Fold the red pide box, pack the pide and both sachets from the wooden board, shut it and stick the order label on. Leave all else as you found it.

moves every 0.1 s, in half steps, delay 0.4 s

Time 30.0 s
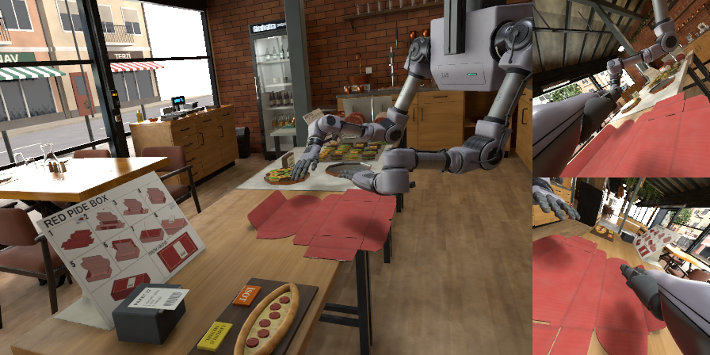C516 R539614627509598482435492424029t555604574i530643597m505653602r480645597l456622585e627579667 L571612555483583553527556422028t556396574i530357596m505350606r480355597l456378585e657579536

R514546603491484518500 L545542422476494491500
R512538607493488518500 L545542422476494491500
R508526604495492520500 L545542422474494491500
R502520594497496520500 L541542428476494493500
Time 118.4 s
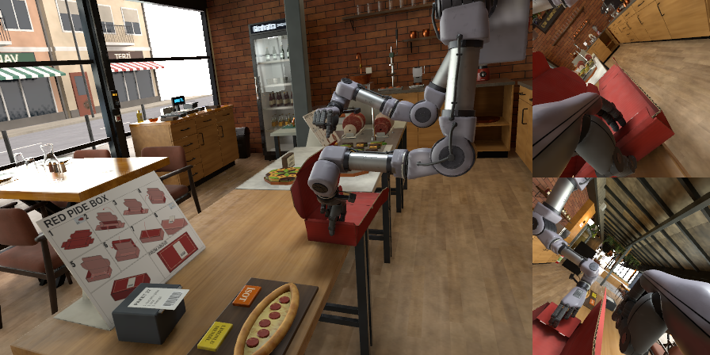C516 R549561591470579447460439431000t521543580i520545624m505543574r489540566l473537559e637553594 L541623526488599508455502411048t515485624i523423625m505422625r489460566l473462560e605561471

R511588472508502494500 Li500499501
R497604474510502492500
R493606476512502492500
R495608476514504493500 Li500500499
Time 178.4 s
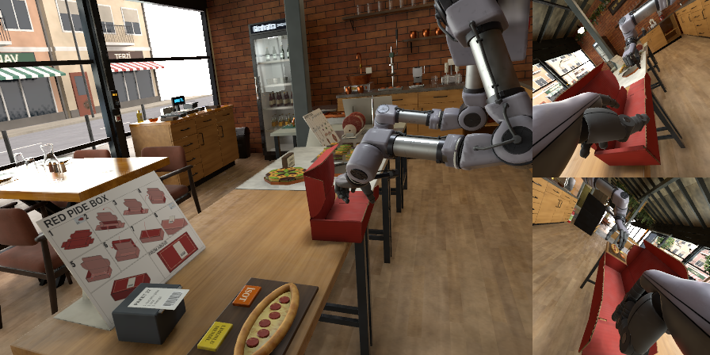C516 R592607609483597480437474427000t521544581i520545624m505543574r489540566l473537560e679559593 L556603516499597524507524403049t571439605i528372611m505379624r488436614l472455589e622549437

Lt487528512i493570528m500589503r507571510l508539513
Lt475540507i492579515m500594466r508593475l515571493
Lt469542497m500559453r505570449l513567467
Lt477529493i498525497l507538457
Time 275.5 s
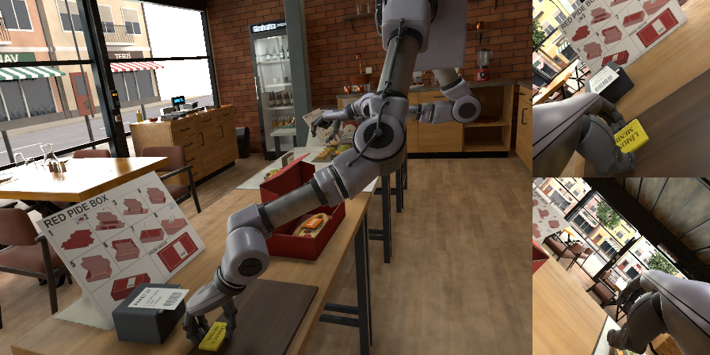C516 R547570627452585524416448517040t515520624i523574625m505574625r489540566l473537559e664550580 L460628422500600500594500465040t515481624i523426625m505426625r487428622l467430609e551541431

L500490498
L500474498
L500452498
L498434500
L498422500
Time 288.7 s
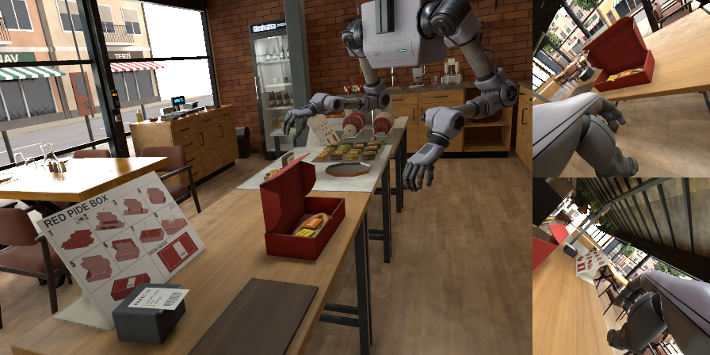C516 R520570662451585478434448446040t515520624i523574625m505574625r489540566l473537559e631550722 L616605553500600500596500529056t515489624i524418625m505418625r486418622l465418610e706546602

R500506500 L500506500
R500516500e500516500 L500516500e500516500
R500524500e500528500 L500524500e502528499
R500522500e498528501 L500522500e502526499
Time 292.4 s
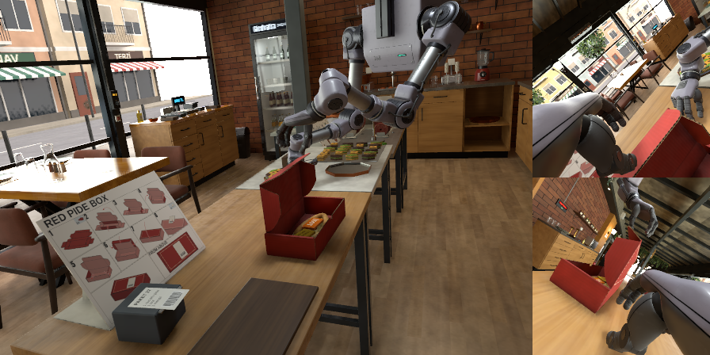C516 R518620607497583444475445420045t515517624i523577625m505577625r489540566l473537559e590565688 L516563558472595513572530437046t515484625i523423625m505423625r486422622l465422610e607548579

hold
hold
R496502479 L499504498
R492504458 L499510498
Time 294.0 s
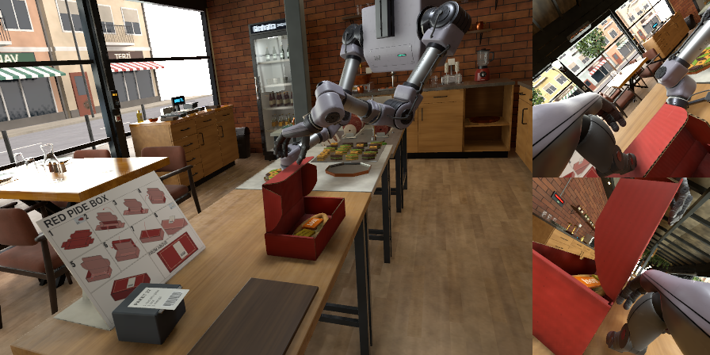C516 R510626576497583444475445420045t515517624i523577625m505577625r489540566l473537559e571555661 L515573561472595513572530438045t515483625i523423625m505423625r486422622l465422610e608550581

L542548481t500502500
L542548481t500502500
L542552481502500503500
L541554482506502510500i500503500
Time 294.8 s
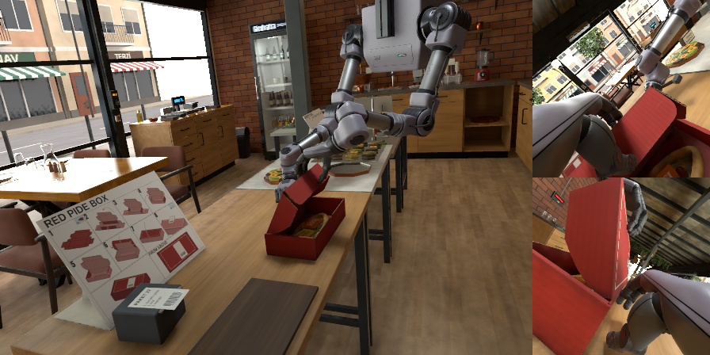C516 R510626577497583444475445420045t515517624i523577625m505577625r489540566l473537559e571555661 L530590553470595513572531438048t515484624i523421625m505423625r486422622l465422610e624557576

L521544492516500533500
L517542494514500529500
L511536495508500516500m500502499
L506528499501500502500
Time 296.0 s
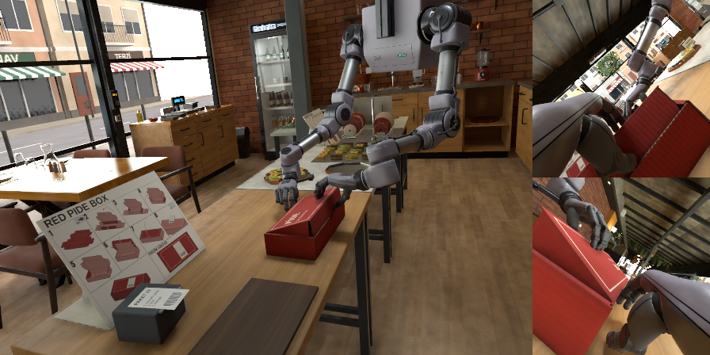C516 R510626577497583444475446420045t515517624i523577625m505577625r489540566l473537559e571555661 L540609549450583524561554442045t515483624i523421625m505424625r487427622l466427610e639559566

L498498504487500475500t501500500i500499500
L499498503485500469500t500501500m500499500r500499500l500499500
L501500502484500467500i500499500m500499500r500498500l500498500
L503506498486500471500t500502500i500498500m500499500
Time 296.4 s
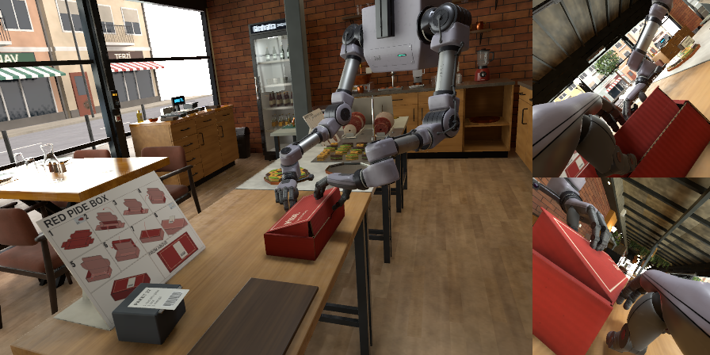C516 R510626576497583444475445420045t515517624i523576625m505577625r489540566l473537559e571555661 L540609549451584523562553442047t515484624i523421625m505423625r487427622l466427610e639560567

Ri500501500 L506514499488500477500t500504500i500497500m500497500r500496500l499496500
L511524495490500480500t500507500i501494500m500494500r499492500l499493500
L512526497492500484500t500505500i501494500m500494500r499491500l499493500
L510526496494500490500m500495501l499495500
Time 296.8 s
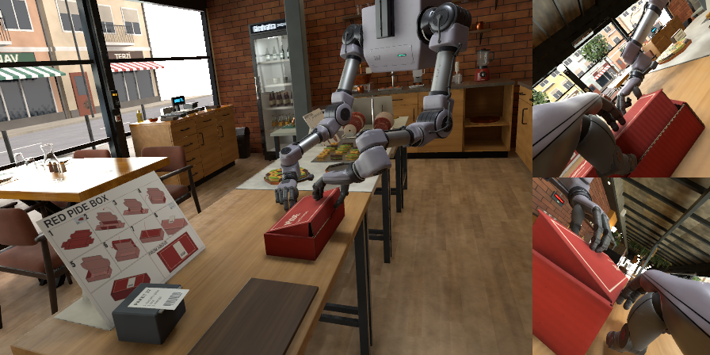C516 R510626576497583444475445420045t515517624i523576625m505577625r489540566l473537559e571555661 L540609549468593516570535438049t515484624i524420625m505422625r487426622l466426610e634560571

L508522497496500493500i500498500m500497501l499496500
L504514500i500500501
R502500503 L503504501i500502500m500500501
R505496516 L501492502i500504500
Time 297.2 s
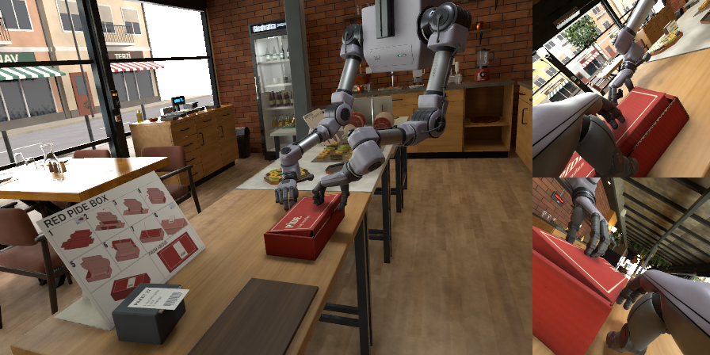C516 R510626576497583444475445420045t515517624i523577625m505577625r489540566l473537559e571555661 L542612547481598509574520436060t515490624i524413625m505416625r486419622l465419610e630559573

R510492534 L501478502m500502500
R513486555 L496464500m500502500
R516480570 L489458497500498500500i500501500m500502499
R522472585 L472456494504496502500
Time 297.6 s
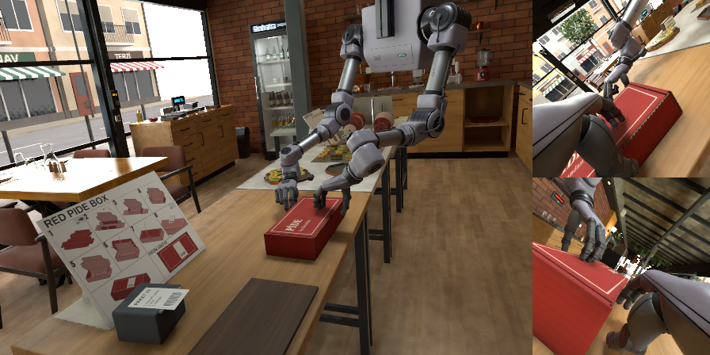C516 R510626577497583444475445420045t515517624i523577625m505577625r489540566l473537559e571555662 L543615547484598508575517436063t515491624i524412626m505413625r486416622l464415610e630559574

R528468591i500499500 L462460493507494503500
R531466591 L456462490508494502500
R532464593 L455464488507494503500
R532462593 L455464488507492503500
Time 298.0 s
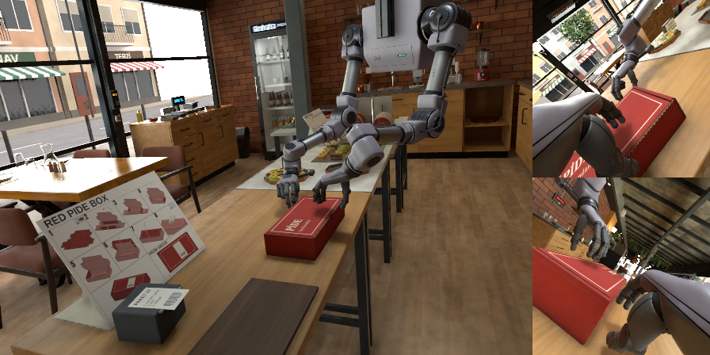C516 R513623587497583445475446420045t515517624i523577625m505577625r489540566l473537559e580561670 L542609547484598507575517436061t515491624i524415625m505415626r486416622l464415610e630559574

R531466587 L459466490507492503500
R521478556 L474478495
L489492497
R500498500
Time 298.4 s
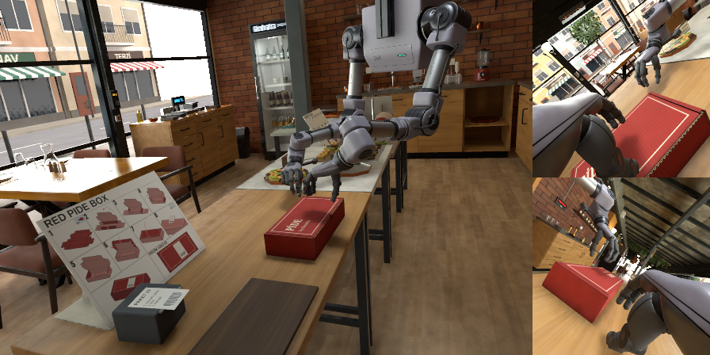C516 R519616606497583445475446420045t515517624i523576625m505577625r489540566l473537559e593565687 L534601545482598512577522441060t515491624i524416625m505415625r486416622l464415610e623556571

hold
hold
R500502500 Lt500502501i500497501m500499501r500501500
Lt500509501i501491501m500493501r501516495l501505500
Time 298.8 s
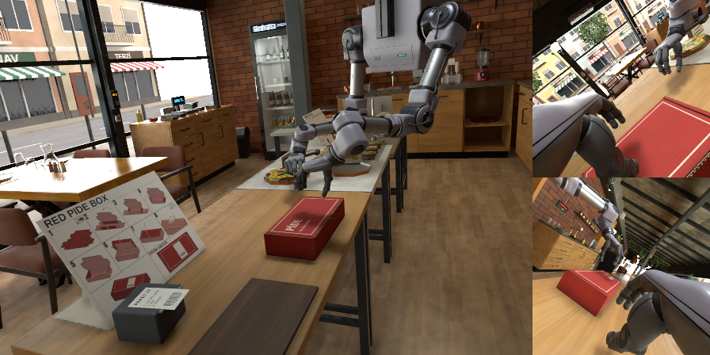C516 R523611618497583445475446420045t515517624i523576625m505577625r489540566l473537559e598565700 L528596544480597514579524444060t515491624i524416625m505415625r486416622l464415610e619553569

Lt500516500i502483500m500486501r503538477l506528494
Lt500518498i502484499m500482500r503540458l509547472
Lm500485499r501526455l507538455
Lt500506498i500496499l503517458
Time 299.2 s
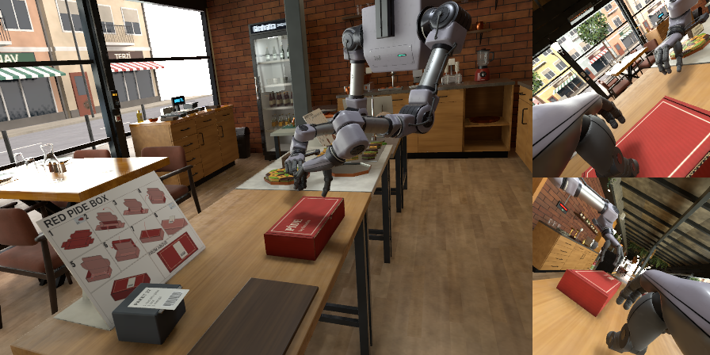C516 R523611618497583444475446420045t515517624i523576625m505577625r489540566l473537559e598565700 L528596544480597514579524444061t515491625i524415626m505415625r486416622l464415610e619553569

hold
Lr500500494
Lr500499496l500500498
hold
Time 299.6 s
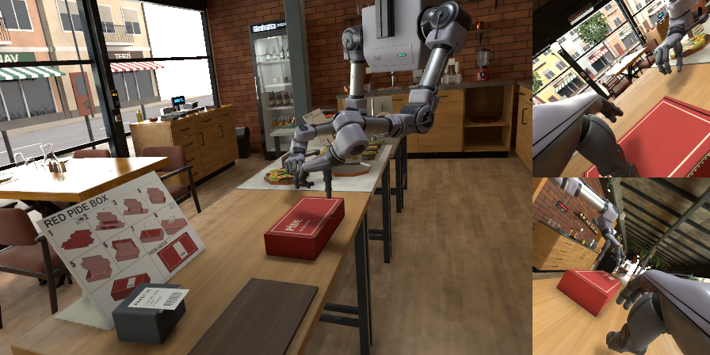C516 R523611618497583444475446420045t515517624i523576625m505577625r489540566l473537559e598565700 L528596544480597514579524444096t515510624i526397625m505397626r489459581l473462583e619553569

B501501500
B504503498
B510508496
B517514493
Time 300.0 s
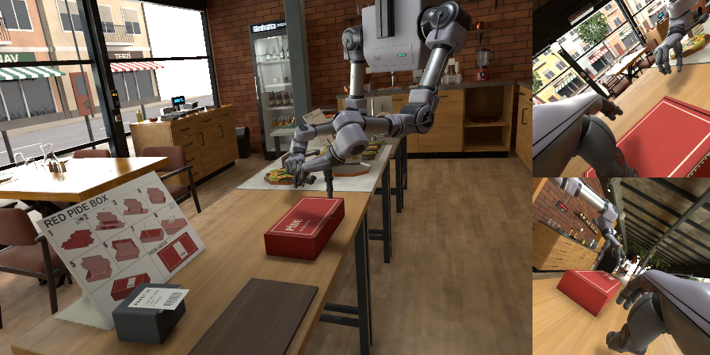C516 R523611618497583444475445420045t515517624i523576625m505577625r489540566l473537559e598565700 L528596544480597514579524444096t515512623i526395625m505394625r489460567l473463560e619553569

B525519490
B532524487
B538528484
B543532482
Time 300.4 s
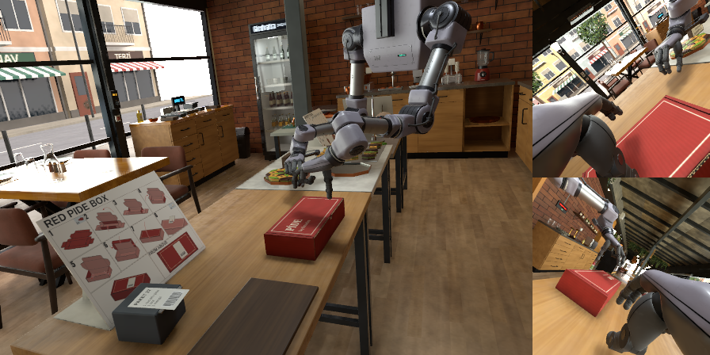C516 R522611617497583444475446420045t515517624i523576625m505577625r489540566l473537559e597565698 L527596543480597514579524444096t515512623i526395624m505394625r489460566l473463560e618553567

B548536480
B552540479
B554541478
B557543476
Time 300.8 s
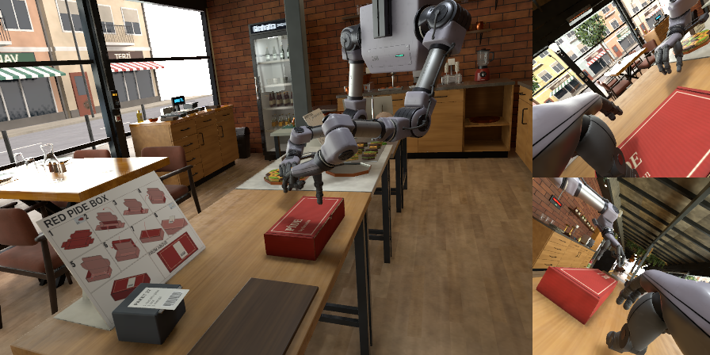C516 R515611606495583445472445421045t515517624i523576625m505577625r489540566l473537559e593565685 L517596532481597515577524441096t515512623i526395624m505394625r489460566l473463560e609553554

B558543476
B559544475
B559544476
B558543476
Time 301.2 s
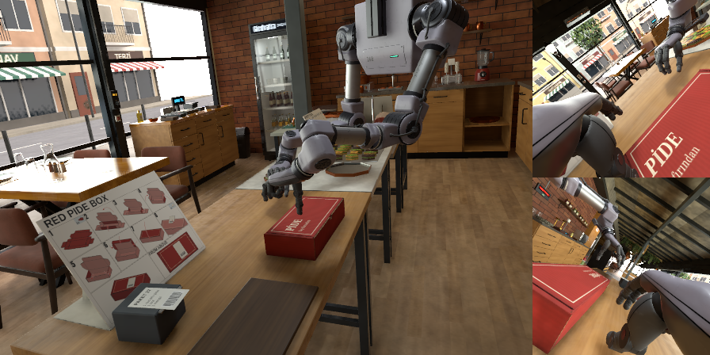C516 R503611590492583445467446423045t515517624i523576625m505577625r489540566l473537559e585565664 L500596516482597516573524436096t515512623i526395624m505394625r489460566l473463560e593553532

B556542477
B552540478
B548536481
B543533482
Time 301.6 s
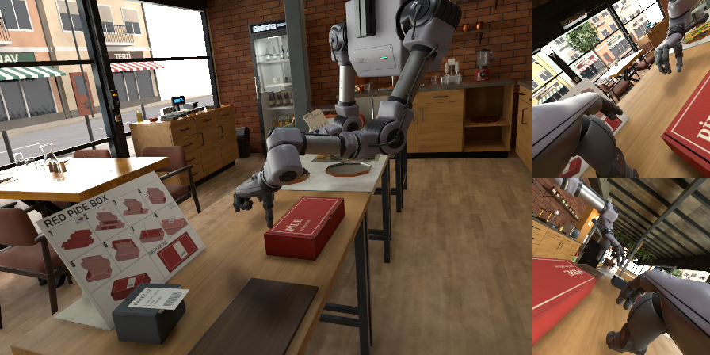C516 R487611571488583446462445425045t515517624i523576625m505577625r489540566l473537559e574565640 L479596498483597517568524431096t515512623i526395624m505394625r489460566l473463560e573553507

B538529484
B533525486
B527520489
B519514492
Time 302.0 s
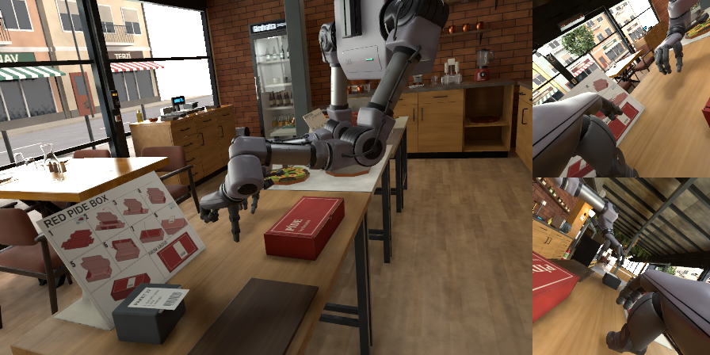C516 R471611555484583446457445428045t515517624i523576625m505577625r489540566l473537559e563565618 L459596483484597518564524427096t515512623i526395624m505394625r489460566l473463560e554553486

B512510495
hold
hold
hold
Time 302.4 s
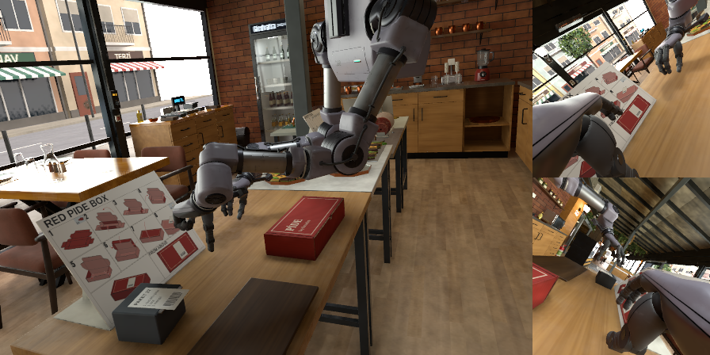C516 R461611546482583447455445430045t515517624i523576625m505577625r489540566l473537559e555565605 L446596474484597519561524425096t515512623i526395624m505394625r489460566l473463560e541553474

hold
hold
hold
hold
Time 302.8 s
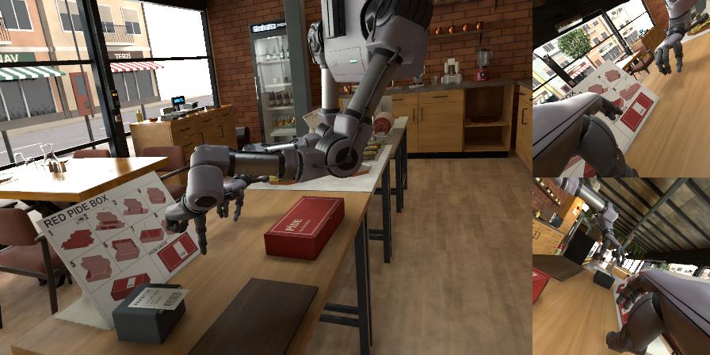C516 R459611544482583447454446430045t515517624i523576625m505577625r489540566l473537559e553565602 L443596472485597519560524424096t515512623i526395624m505394625r489460566l473463560e538553471

hold
hold
R500502500 L500502500
R500510500e500510500 L500510500e500510500
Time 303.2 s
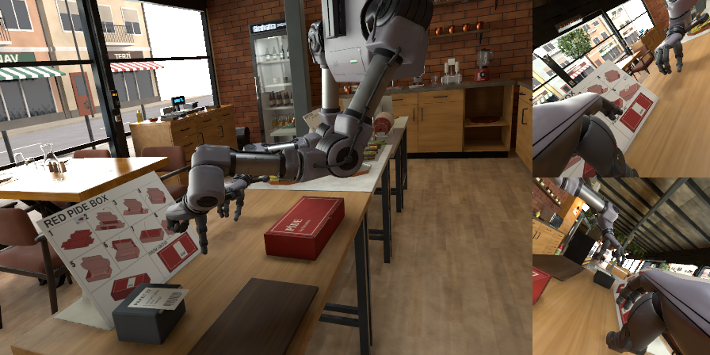C516 R459611544482583447454446430045t515517624i523576625m505577625r489540566l473537559e553565603 L443596472485597519560524424096t515512623i526395624m505394625r489460566l473463560e538553471

R500526500e500528500 L500526500e500528500
R500540500e500542500 L500542500e500542500
R500544500e500546500 L500544500e500546500
R500538500e500540500 L500536500e500540500
R500520500e500522500 L500520500e500522500
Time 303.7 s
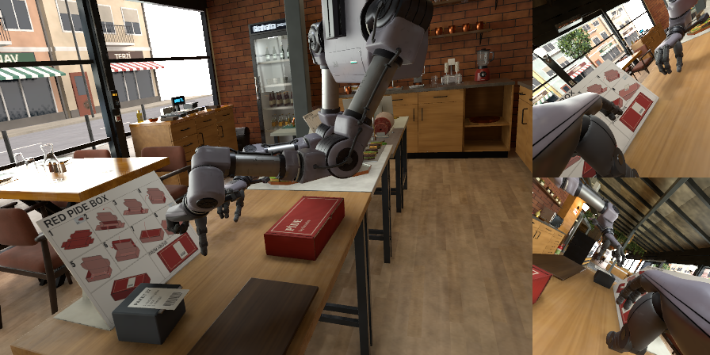C516 R459613544482583447454445430045t515517624i523576625m505577625r489540566l473537559e553565602 L443598472485597519560524424096t515512623i526395624m505394625r489460566l473463560e538554471

hold
hold
hold
L500500500
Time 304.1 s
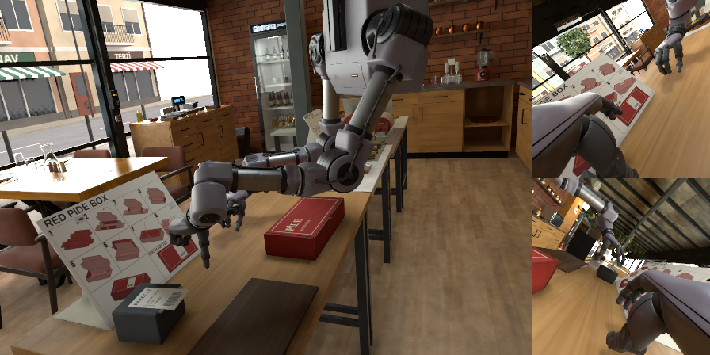C516 R459621544482583447454445430045t515517624i523576625m505577625r489540566l473537559e553574602 L443606472485597519560524424096t515512623i526395624m505394625r489460566l473463560e538562471

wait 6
R509472532506516503500 L505516494517498518500t500492502i499505501m500503500
R518444564509532505500 L512530487533494535500t500488502i499509501m500507500
R530432580510540507500 L524534470539486543500t500486501i499511500m500510500
R526430582512542508500 L521524452538476545500t500488500i499510500m500511500
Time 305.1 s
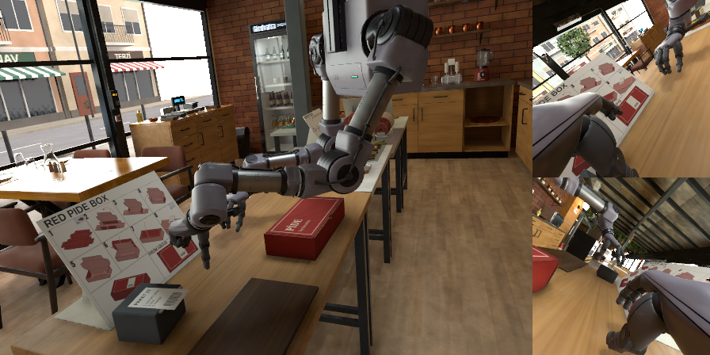C516 R459621544482583447454445430045t515517624i523576625m505577625r489540566l473537559e553575602 L443606472485597519560524424096t515512623i526395624m505394625r489460566l473463560e538563471

R518426578513542509500 L519514428533464541500t500490500i499510500m500511500
R520428577512542508500 L522510410529456534500t500490500i499510500m500511500
R523428579512542508500 L531512393523450526500t500490500i499511500m500511500
R521430578513540509500 L532512389518448519500t500489500i499511500m500511500
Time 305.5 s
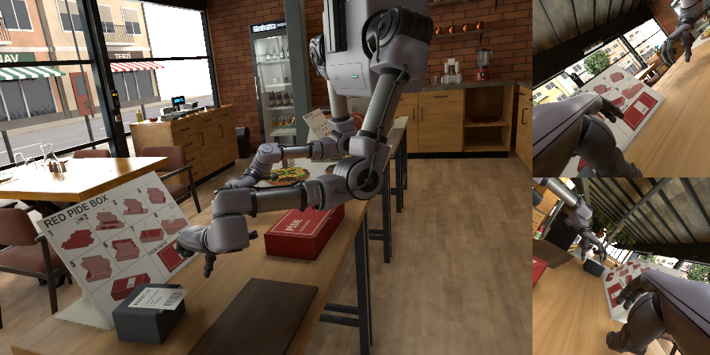C516 R462610558469585458441448438045t515517624i523576625m505577625r489540566l473537559e566573609 L445610469461585536556553436080t515499625i525406625m505402625r489460566l473463560e546566463

R519426581513542509500 L533512388515450513500t500490500i499511500m500511500
R520434574512540508500 L531512399510458507500t500492500i500505500m500511500
R511456548507526507500 L521508435506472503500t500498500i500505500m500505500
R502482518 Lt500498500m500504500
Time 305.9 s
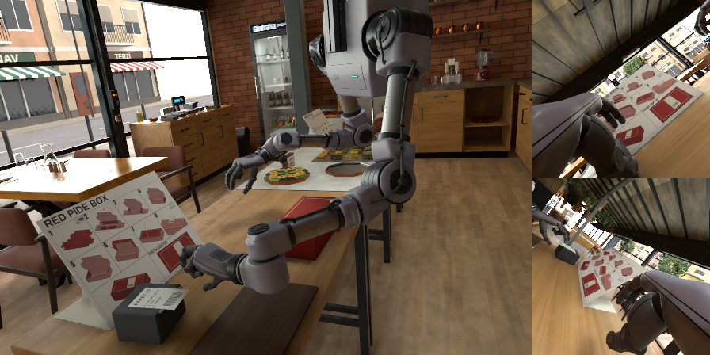C516 R466595574455586476428449453045t515517624i523576625m505577625r489540566l473537559e582568613 L448612450433567533557574465054t515487625i524419625m505416625r489460566l473463560e560567451

Lt501493498i500506499m500503499r500500499l500500499
R499500501501502501500 Lt500499500i500501500m500501500
Lm500501500
hold
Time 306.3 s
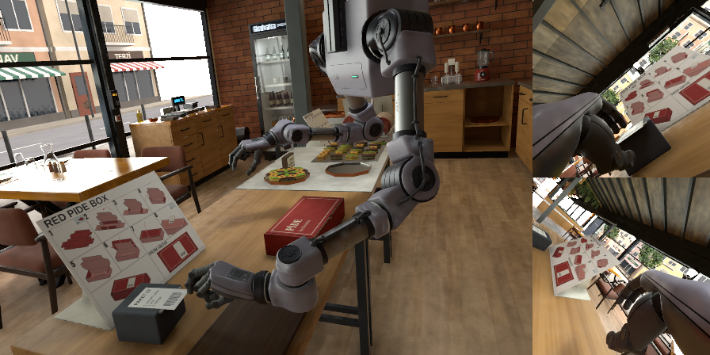C516 R469584587448585492422448466045t515517624i523576625m505577625r489540566l473537559e591564615 L453613433424562520560579485037t515479625i523427625m505427625r489460566l473463560e569565444

L500500500l500500501
hold
L500500500
R499502501 L499500501
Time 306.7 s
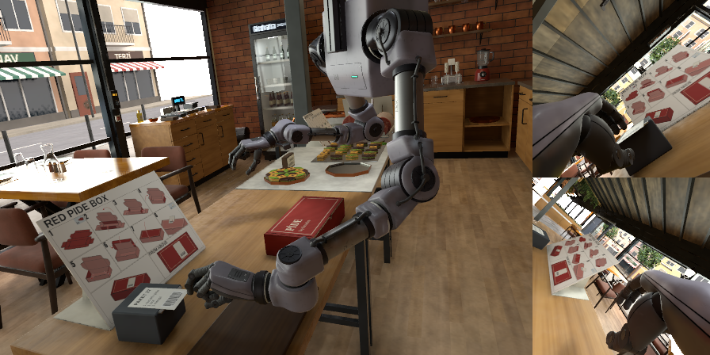C516 R468584587447584493422448466045t515517624i523576625m505577625r489540566l473537559e591564614 L453613433424562520560579485033t515477624i523429625m505429625r489460566l473463559e569565444

hold
hold
hold
hold
L482502505
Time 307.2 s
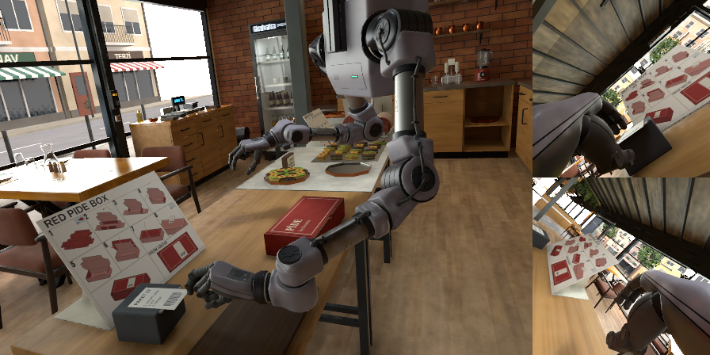C516 R468584588447585493422448466045t515517624i523576625m505577625r489540566l473537559e591564614 L453613433424562520560579485033t515477625i523429625m505429625r489460566l473463560e569565444

L461504511
L445504513
L448504510
L461504508
L471504506
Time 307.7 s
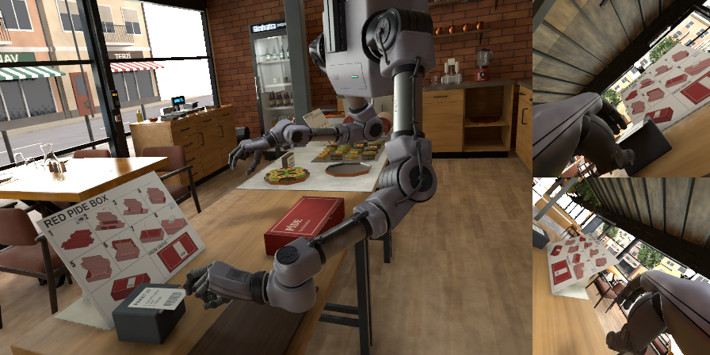C516 R468584588447585493422448466045t515517624i523576625m505577625r489540566l473537559e591564615 L451614434424562520560579485033t515477625i523429625m505429625r489460566l473463560e568565445

L485502505
hold
L500500500
hold
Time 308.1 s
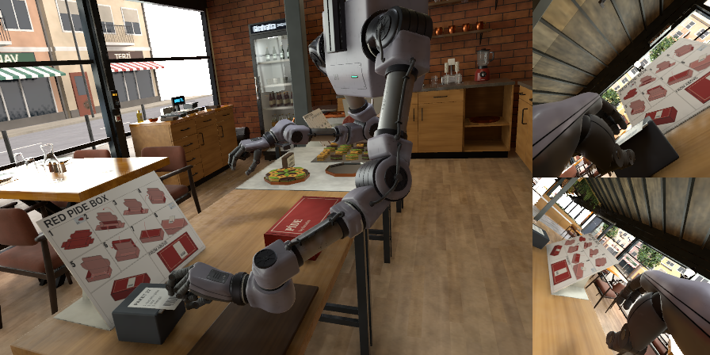C516 R468584588447584493422448466045t515517624i523576625m505577625r489540566l473537559e591564614 L441614436424562520560579485033t515477625i523429625m505429625r489460566l473463560e556564447

Lt500497500i500502500m500501500
Lt500494500i499505500m500504500
Li499505500m500504500
Lt500495500i499506500m500504500
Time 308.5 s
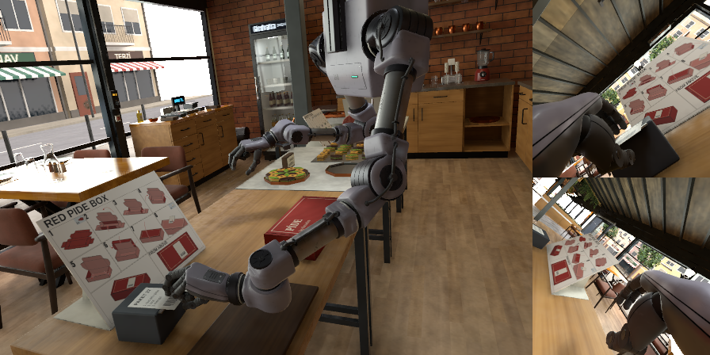C516 R468584588447584493422448466045t515517624i523576625m505577625r489540566l473537559e591564615 L440615436424562520560579485033t515477625i523429625m505429625r489460566l473463560e554563448

Lt500495500i499506500m500504500
Lt500495500i499506500m500504500
Lt500495500i499506500m500504500
Lt500495500i499506500m500504500
Lt500495500i499506500m500504501
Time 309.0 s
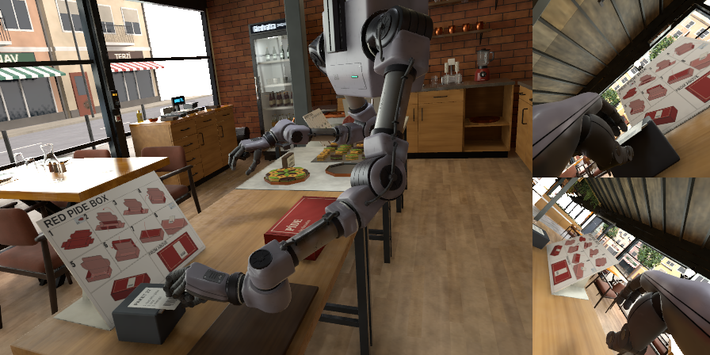C516 R468584588447584493422448466045t515517624i523576625m505577625r489540566l473537559e591564615 L440615436424562520560579485023t515472625i522435626m505433625r489460566l473463560e554563447

Lt500495499i499507499m500505500
Lt500495500i500503500m500505500
Lt500494499i500501499m500506499
Lt500499500m500505500
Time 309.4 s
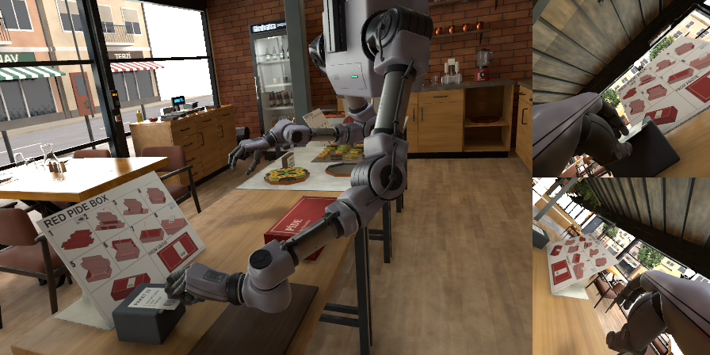C516 R468584588447584493422448466045t515517624i523576625m505577625r489540566l473537559e591564615 L440615436424562520560579485011t515466625i521442626m505438625r489460566l473463560e554563447

Lt500496499i500505499m500502500
Lt501492497i499507498m500503498r500500499l500500498
Lt501489497i499507498m500503498r500500497l500500497
hold
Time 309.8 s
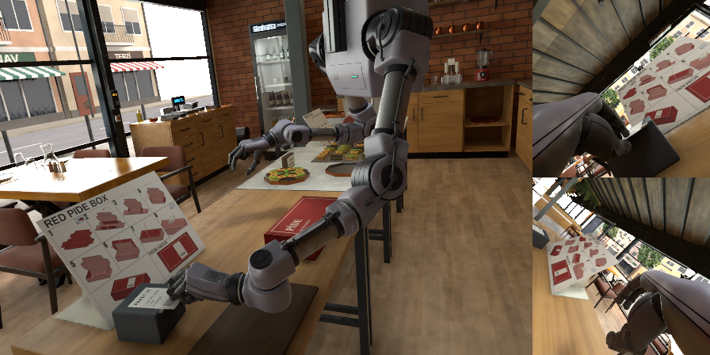C516 R468584588447584493422448466045t515517624i523576625m505577625r489540566l473537559e591564615 L440615436424562520560579485004t515463625i521444626m505443626r489460566l473463560e554563447

Lt501492498m500504498r500500497l500500497
Lr500500497
Ll500500498
Lr500500497l500500498
